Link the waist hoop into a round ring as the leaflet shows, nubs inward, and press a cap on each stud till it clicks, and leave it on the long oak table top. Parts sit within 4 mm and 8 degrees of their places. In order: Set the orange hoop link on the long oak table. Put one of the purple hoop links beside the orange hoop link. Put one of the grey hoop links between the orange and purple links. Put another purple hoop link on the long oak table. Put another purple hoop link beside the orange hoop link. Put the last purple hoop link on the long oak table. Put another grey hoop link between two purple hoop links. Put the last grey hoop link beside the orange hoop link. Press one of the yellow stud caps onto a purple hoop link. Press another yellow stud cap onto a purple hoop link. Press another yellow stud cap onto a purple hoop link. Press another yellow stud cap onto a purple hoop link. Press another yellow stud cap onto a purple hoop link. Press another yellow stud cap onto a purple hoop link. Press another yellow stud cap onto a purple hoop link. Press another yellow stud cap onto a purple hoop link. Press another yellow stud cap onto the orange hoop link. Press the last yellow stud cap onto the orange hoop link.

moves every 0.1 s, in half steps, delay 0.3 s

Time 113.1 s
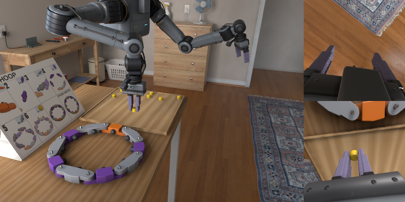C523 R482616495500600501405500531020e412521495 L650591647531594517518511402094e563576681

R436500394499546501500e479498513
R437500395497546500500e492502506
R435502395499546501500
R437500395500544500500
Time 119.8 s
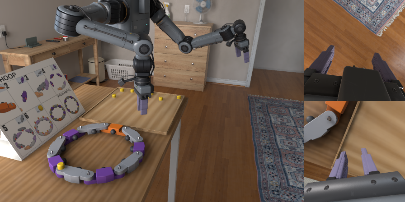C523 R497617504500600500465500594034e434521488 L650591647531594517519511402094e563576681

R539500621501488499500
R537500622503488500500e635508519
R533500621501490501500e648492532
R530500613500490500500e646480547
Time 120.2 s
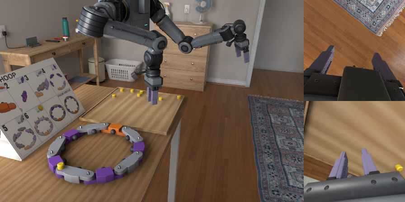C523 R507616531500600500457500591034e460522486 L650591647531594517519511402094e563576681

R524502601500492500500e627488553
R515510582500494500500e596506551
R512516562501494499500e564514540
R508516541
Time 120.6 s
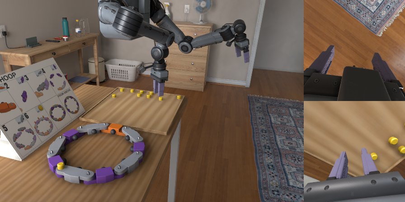C523 R514616554500600500451500587034e485520493 L650591647531594517519511402094e563576681

R503512525501498501500
hold
R500502503
hold
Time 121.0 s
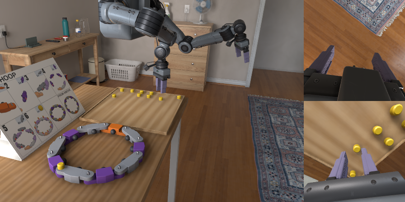C523 R517619568500600500448500585034e501522503 L650591647531594517519511402094e563576681

hold
R501514499
R501530499
R500540500
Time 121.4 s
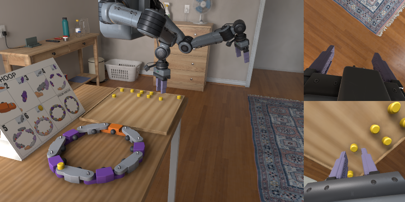C523 R517620570500600500447500585034e503523504 L650591647531594517519511402094e563576681

R500542500
R499534499
R500522500
R500510500
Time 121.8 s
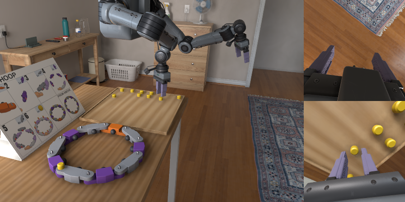C523 R517626570500600500447499585034e503527504 L650591647531594517519511402094e563576681

hold
hold
R500500500499500499465
hold
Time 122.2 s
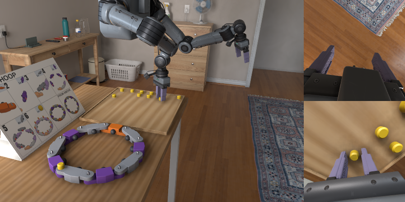C523 R517631570500600500447499585034e502531505 L650591647531594517519511402094e563576681

R500500500
hold
hold
hold
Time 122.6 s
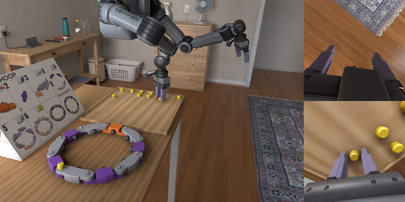C523 R517631570500600500447500585034e503531505 L650591647531594517519511402094e563576681

hold
hold
R500484500
R500466500
R500452500
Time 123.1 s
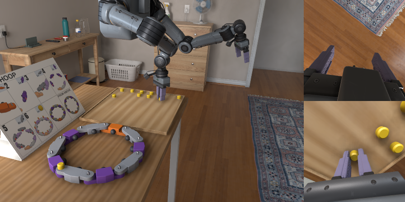C523 R517631570500600500447500585021e503531505 L650591647531594517519511402094e563576681

R501446496e500458494
R498456476501492501500
R498470451501484501500
R495480422500478500500
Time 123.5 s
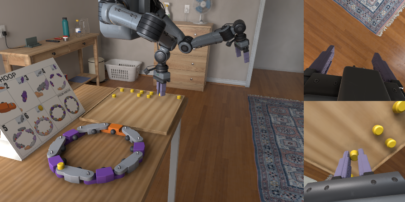C523 R517623570501600500447500585021e502527504 L650591647531594517518511402094e563576681

R493488401500472500500
R491494386500466500500
R487496379499464501500e383482459
R484498376497462500500e385484469
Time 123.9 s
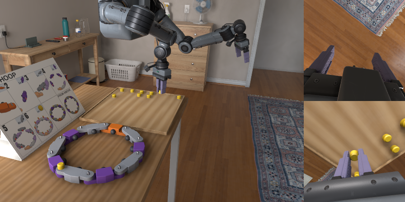C523 R516617556500600501436500577021e492519496 L650591647531594517518511402094e563576681

R481498376499462499500e388492481
R477500377500462500500
R473500379500462500500
R470500379499462499500
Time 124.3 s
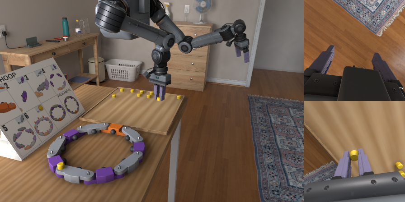C523 R513616529500600501417500556021e465516487 L650591647531594517518511402094e563576681

R468500380497462500500
R466500380497462500500
R461500382500462500500
R456502382500462500500
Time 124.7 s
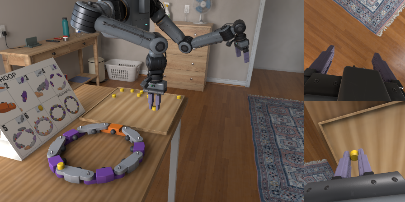C523 R506616499500600501404500527021e440517486 L650591647531594517518511402094e563576681

R454500383497462500500
R451500386497462500500
R449500386500462500500
R447500388500462500500
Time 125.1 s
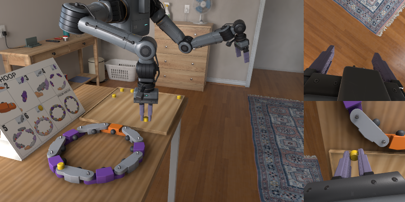C523 R498616476500600501400500502021e432518488 L650591647531594517518511402094e563576681

R443500389497462500500
R439500391497462500500
R436500394499462499500e531494494 Le500502500
R435500395499462501500e548498491
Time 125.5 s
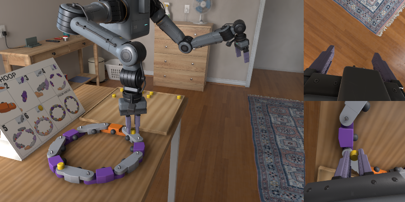C523 R484616447500600501405500470021e430519488 L650591647531594517518511402094e563576681

R435498395497464500500
R435506409499466501500
R442506422500470500500
R454506436499476501500e588552507
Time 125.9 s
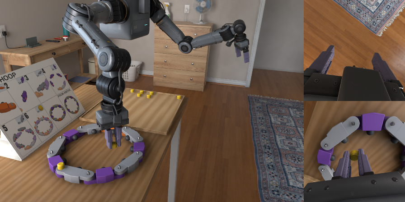C523 R469616424500600501417501445021e440519486 L650591647531594517519511402094e563576681

R465504447497480500500e551556510
R474502464497486500500e524550510
R483502480500492500500e510538507
R494502492500496500500e504520504
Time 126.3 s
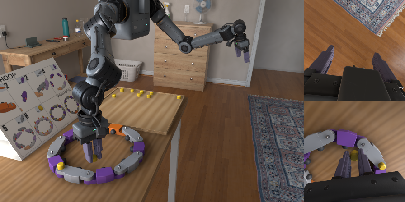C523 R459616410500600500428501431021e456527486 L650591647531594517519511402094e563576681

hold
hold
hold
hold
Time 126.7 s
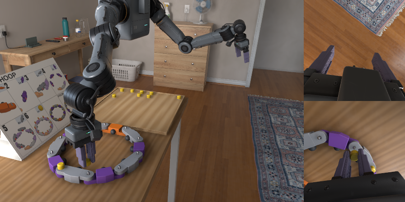C523 R456616407500600500432500427021e459535488 L650591647531594517519511402094e563576681

hold
R500504500 L500504500
R500516500e500516500 L500514500e500514500
R500528500e500530500 L500528500e501528501
R500530500e500532500 L500530500e501532501
R499520499e500522500 L500520500e500522500
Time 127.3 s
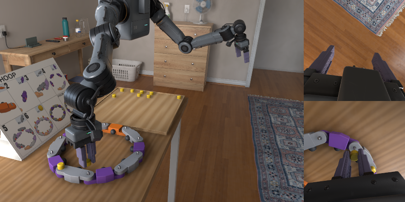C523 R456617407500600500432500427021e459535488 L650591647531594517518511402094e563576681

hold
hold
hold
hold
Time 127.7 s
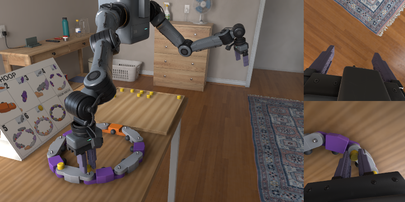C523 R456623407500600500432500427021e459541488 L650597647531594517519511402094e563582681

hold
R501502501
R501504501
R501508501
R501510501
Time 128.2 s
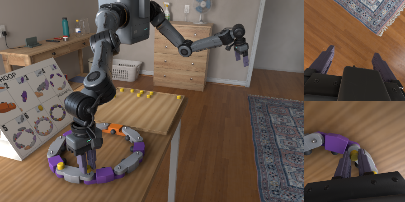C523 R456623407500600500432500427021e459541488 L650597647531594517519511402094e563582681

R500510500
R500512500
R500512500
R500512500
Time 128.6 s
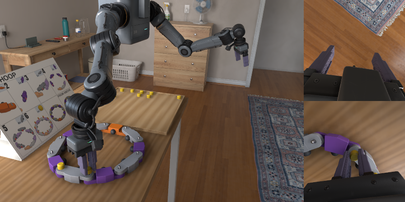C523 R456625407500600500432500427021e459542488 L650597647531594517519511402094e563582681

R500514500
hold
R500502503
hold
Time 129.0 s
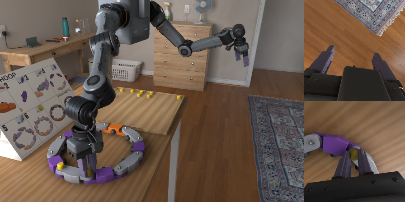C523 R456626407500600500432500427021e459543488 L650597647531594517519511402094e563582681

hold
hold
hold
hold
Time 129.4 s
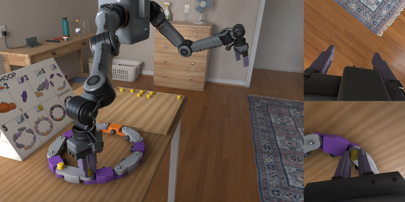C523 R456626407500600500432500427021e459543488 L650597647531594517519511402094e563582681

hold
R499502501500500500513
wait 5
R501494499
R501476499
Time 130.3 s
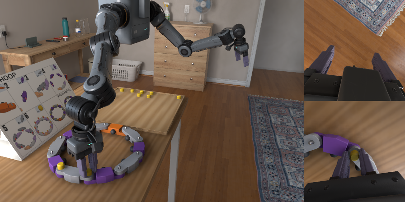C523 R456626407500600500432500427033e459543488 L650597647531594517519511402094e563582681

R503460503
R509464514
R513478529500502500500e496460490
R515490545501502501500e455444487
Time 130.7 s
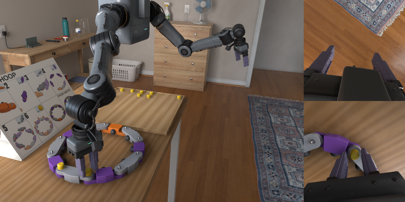C523 R456624407500600500432500427034e459542488 L650597647531594517519511402094e563582681

R519490549504500501500e416440489
R523488545501498501500e402456497
R525492546500498500500
R528494552
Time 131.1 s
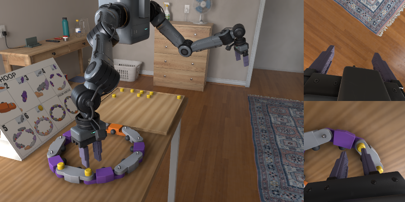C523 R459618414500600500431500428034e450529486 L650597647531594517518511402094e563582681

R538498570
R545500588
R550500601
R556500609
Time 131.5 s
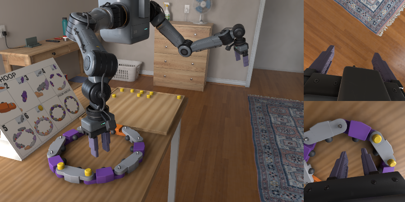C523 R465617425500600500432500427034e432526488 L650597647531594517519511402094e563582681

R558500612
R558500612
R556502612
R556502612
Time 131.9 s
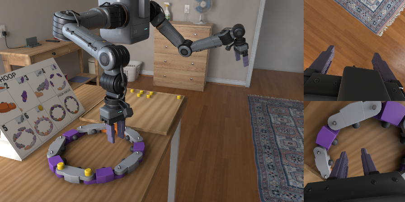C523 R477616447500600499432499427034e422525491 L650597647531594517519511402094e563582681

R556502612
R557500611
R557500611
R557500611e559496485 Le501500499
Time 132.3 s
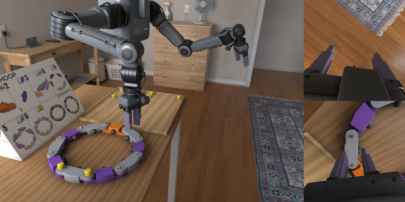C523 R489616472500600499432500427034e423525490 L650597647531594517519511402094e563582681

R557502611
R558498609
R556502612
R556500612
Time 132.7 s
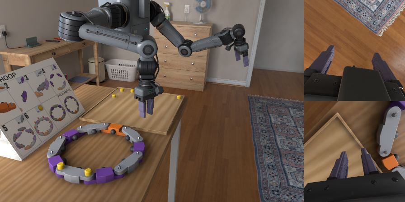C523 R502616497500600500432500427034e436525487 L650597647531594517519511402094e563582681

R557500611e617488502
R557500611e629472516 Le500500500
R557498611e632470528
R556500609e629480539
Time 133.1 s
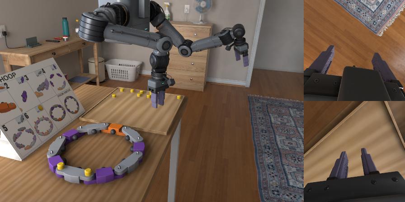C523 R515617522500600500432500427034e460524486 L650597647531594517519511402094e563582681

R556500609e625494552 Le499498499
R557500611e623486566
R553500604e610484573
R547500593e590492571
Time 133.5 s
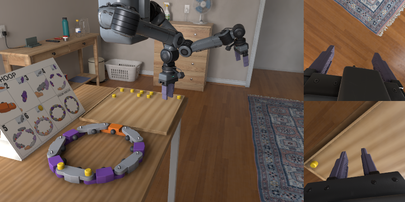C523 R526616543500600500432500427034e482520492 L650597647531594517518512402094e563582681

R538508576
R529516559
R520516539
R513512524
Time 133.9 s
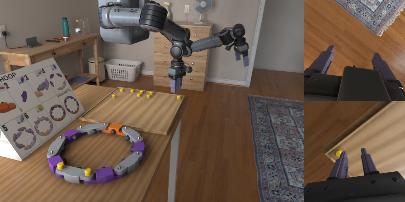C523 R539617568500600500432500427034e510518510 L650597647531594517519511402094e563582681

R506506511
hold
hold
R500514500
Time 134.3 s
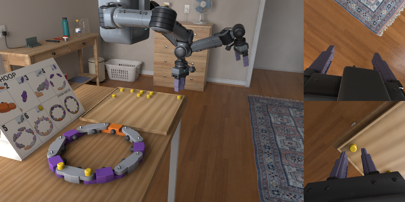C523 R543620576500600500432500427034e515521515 L650597647531594517519511402094e563582681

R501530501
R500538500
R500536500
R500530500
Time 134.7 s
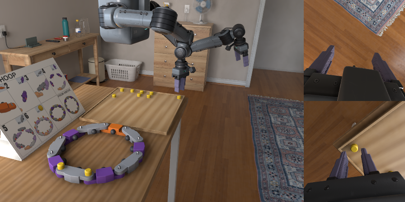C523 R543621576500600500432500427034e515522515 L650597647531594517519511402094e563582681

R500520500
R499510499
hold
hold
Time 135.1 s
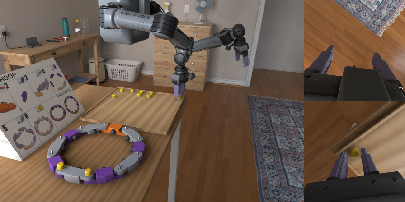C523 R543629576500600500432500427034e516527516 L650597647531594517519511402094e563582681

R500500500500500500466
hold
hold
hold
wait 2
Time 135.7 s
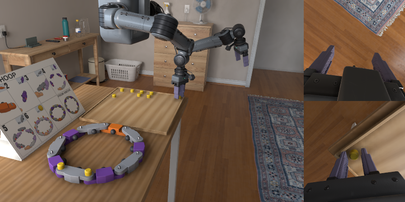C523 R543630576500600500432500427034e516528516 L650597647531594517519511402094e563582681

hold
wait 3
R500484500
R500468500
R501458499e499466496
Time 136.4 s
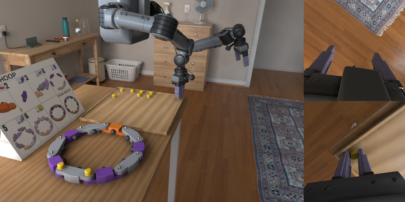C523 R543630576500600500432500427021e516528516 L650597647531594517519511402094e563582681

R500452497
R491458478500504500500
R481470454500510500500
R471480427500514500500
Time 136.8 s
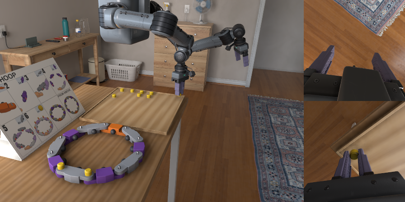C523 R543623576500600500432500427021e515521515 L650597647531594517518511402094e563582680

R463488406500516500500
R457496392500520503500
R456498385499522501500e396494435
R454498383500522500500e384494441
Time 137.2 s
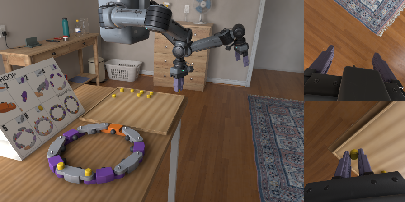C523 R539617566501600500427501432021e507519507 L650597647531594517518511402094e563582680

R453498382500522500500e379498450
R453498382500522500500e386498465
R454498383499522501500
R456500382499522501500
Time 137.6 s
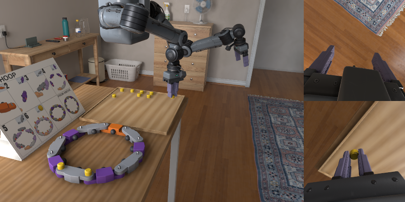C523 R529616541500600501417501444021e483518492 L650597647531594517518511402094e563582680

R454502383500520500500
R453500382499522499500
R454500381497522500500
R456500382499522501500
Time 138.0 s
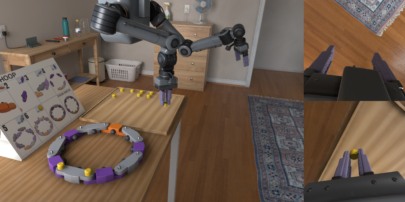C523 R519616515500600501409500459021e458518486 L650597647531594517518511402094e562582681

R456500382500522500500
R454500383500522500500
R453500385499522501500
R454500383497522500500
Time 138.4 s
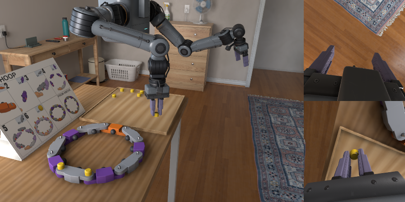C523 R507616485500600501403500477021e437522487 L650597647531594517518511402094e562582681

R456500382497522500500
R456500382499522501500e514494497
R456500382499522501500e531490494
R457500380497522500500
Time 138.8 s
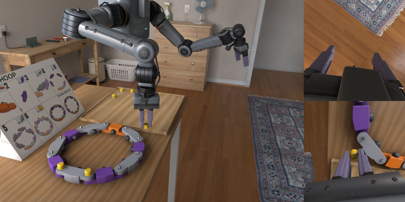C523 R497616459500600501400500494021e434523487 L650597647531594517518511402094e562582681

R457500383499520499500
R460506400500518500500
R469512417499516501500
R479512438499512501500
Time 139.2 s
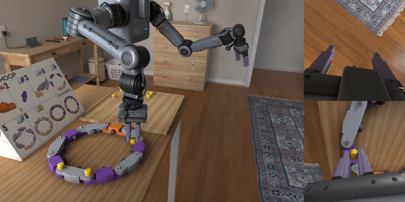C523 R486616433500600501401500511021e444522486 L650597647531594517519511402094e563582681

R488510458499508501500e575534509
R497514477e544526509
R500520492e517518505
R499520499e504514504
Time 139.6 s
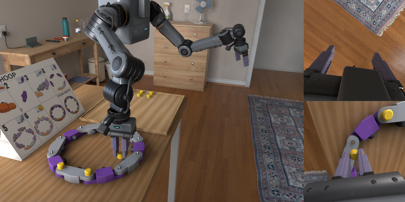C523 R479618417500600501402500522021e463529487 L650597647531594517519511402094e563582681

R500514500e501510504
Re501504501
hold
hold
